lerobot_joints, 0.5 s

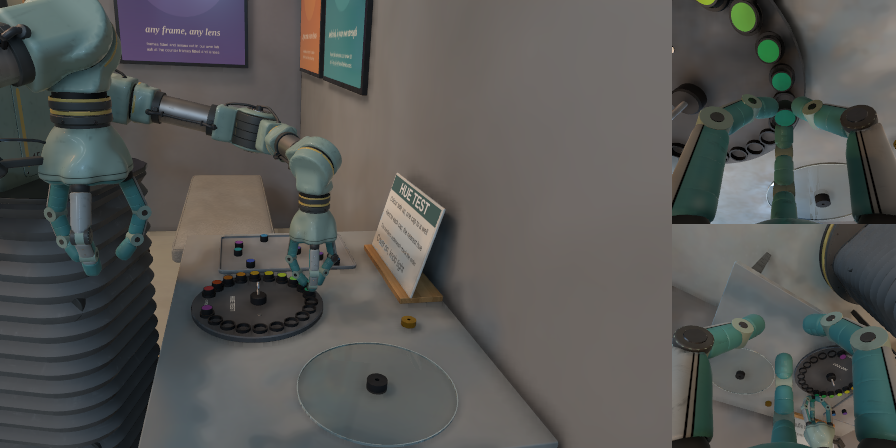R joints 96 67 -73 127 -125 135 85, 361 -322 254, 0 0 -100, -30 95 0, 39, tips 0 -28 147, 24 14 147, -24 14 147. L joints 78 15 -86 75 -135 107 67, 564 57 56, 0 0 -100, 74 67 0, 16, tips 0 16 146, 13 -7 146, -14 -8 145. Torso joints 257. Base. Camera 676 -838 491, -7 94 -33, 99 9 5
{"right_j1.pos": 95.9, "right_j2.pos": 67.0, "right_j3.pos": -73.3, "right_j4.pos": 126.7, "right_j5.pos": -124.6, "right_j6.pos": 134.6, "right_j7.pos": 84.9, "right_grip.pos": 28, "right_thumb_x.pos": 0.0, "right_thumb_y.pos": -27.8, "right_thumb_z.pos": 146.5, "right_index_x.pos": 24.0, "right_index_y.pos": 13.7, "right_index_z.pos": 146.7, "right_middle_x.pos": -24.0, "right_middle_y.pos": 13.8, "right_middle_z.pos": 146.7, "left_j1.pos": 78.2, "left_j2.pos": 15.0, "left_j3.pos": -85.6, "left_j4.pos": 74.5, "left_j5.pos": -135.3, "left_j6.pos": 106.8, "left_j7.pos": 67.3, "left_grip.pos": 11, "left_thumb_x.pos": 0.0, "left_thumb_y.pos": 16.3, "left_thumb_z.pos": 145.6, "left_index_x.pos": 12.7, "left_index_y.pos": -7.2, "left_index_z.pos": 145.7, "left_middle_x.pos": -14.5, "left_middle_y.pos": -8.2, "left_middle_z.pos": 145.5, "t1.pos": 256.6, "forward.pos": 0.0, "left.pos": 0.0, "turn_left.pos": 0.0}

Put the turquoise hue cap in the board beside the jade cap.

{"right_j1.pos": 95.9, "right_j2.pos": 66.9, "right_j3.pos": -73.3, "right_j4.pos": 126.7, "right_j5.pos": -124.5, "right_j6.pos": 134.6, "right_j7.pos": 84.9, "right_grip.pos": 28, "right_thumb_x.pos": 0.0, "right_thumb_y.pos": -27.8, "right_thumb_z.pos": 146.6, "right_index_x.pos": 24.3, "right_index_y.pos": 13.9, "right_index_z.pos": 146.8, "right_middle_x.pos": -24.3, "right_middle_y.pos": 13.9, "right_middle_z.pos": 146.8, "left_j1.pos": 77.4, "left_j2.pos": 13.4, "left_j3.pos": -85.8, "left_j4.pos": 72.4, "left_j5.pos": -135.6, "left_j6.pos": 105.8, "left_j7.pos": 67.3, "left_grip.pos": 1, "left_thumb_x.pos": 0.0, "left_thumb_y.pos": 7.6, "left_thumb_z.pos": 141.6, "left_index_x.pos": 0.9, "left_index_y.pos": -0.5, "left_index_z.pos": 138.9, "left_middle_x.pos": -3.8, "left_middle_y.pos": -2.0, "left_middle_z.pos": 139.6, "t1.pos": 256.6, "forward.pos": 0.0, "left.pos": 0.0, "turn_left.pos": 0.0}
